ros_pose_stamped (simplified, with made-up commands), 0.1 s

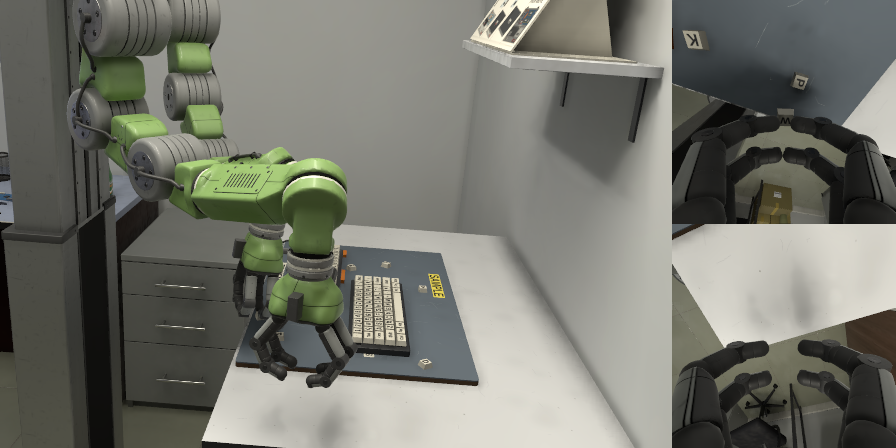R 407 -475 95, -2 -5 -100, 96 -28 0, 28, tips 18 -22 131, 18 22 131, -18 22 131, -18 -22 131. L 294 -208 53, -14 -6 -99, 35 -94 0, 9, tips 18 14 131, 18 -12 131, -18 -9 129, -18 7 129. Base. Camera 459 -1273 575, -2 95 -31, 100 5 7
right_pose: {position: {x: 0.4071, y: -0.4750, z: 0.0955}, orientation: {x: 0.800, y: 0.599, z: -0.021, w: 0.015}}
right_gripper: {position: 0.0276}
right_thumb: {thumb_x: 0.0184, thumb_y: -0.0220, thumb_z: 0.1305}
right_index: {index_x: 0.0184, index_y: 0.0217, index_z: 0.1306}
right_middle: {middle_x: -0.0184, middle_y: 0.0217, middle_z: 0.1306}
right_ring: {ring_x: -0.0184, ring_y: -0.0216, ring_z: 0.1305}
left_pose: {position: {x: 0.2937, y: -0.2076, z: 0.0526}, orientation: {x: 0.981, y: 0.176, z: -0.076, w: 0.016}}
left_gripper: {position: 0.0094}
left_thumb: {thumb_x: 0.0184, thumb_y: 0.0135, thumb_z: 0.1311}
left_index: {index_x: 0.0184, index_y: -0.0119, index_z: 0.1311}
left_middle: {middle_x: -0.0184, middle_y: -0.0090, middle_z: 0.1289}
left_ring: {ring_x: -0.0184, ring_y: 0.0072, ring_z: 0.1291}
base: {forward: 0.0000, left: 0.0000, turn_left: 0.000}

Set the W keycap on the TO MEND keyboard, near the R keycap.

right_pose: {position: {x: 0.4070, y: -0.4749, z: 0.0954}, orientation: {x: 0.800, y: 0.599, z: -0.022, w: 0.016}}
right_gripper: {position: 0.0271}
right_thumb: {thumb_x: 0.0184, thumb_y: -0.0219, thumb_z: 0.1305}
right_index: {index_x: 0.0184, index_y: 0.0216, index_z: 0.1309}
right_middle: {middle_x: -0.0184, middle_y: 0.0216, middle_z: 0.1309}
right_ring: {ring_x: -0.0184, ring_y: -0.0219, ring_z: 0.1306}
left_pose: {position: {x: 0.3039, y: -0.1797, z: 0.0639}, orientation: {x: 0.954, y: 0.291, z: -0.074, w: 0.024}}
left_gripper: {position: 0.0000}
left_thumb: {thumb_x: 0.0184, thumb_y: 0.0114, thumb_z: 0.1297}
left_index: {index_x: 0.0184, index_y: -0.0072, index_z: 0.1292}
left_middle: {middle_x: -0.0184, middle_y: -0.0093, middle_z: 0.1289}
left_ring: {ring_x: -0.0184, ring_y: 0.0070, ring_z: 0.1292}
base: {forward: 0.0001, left: 0.0001, turn_left: 0.000}
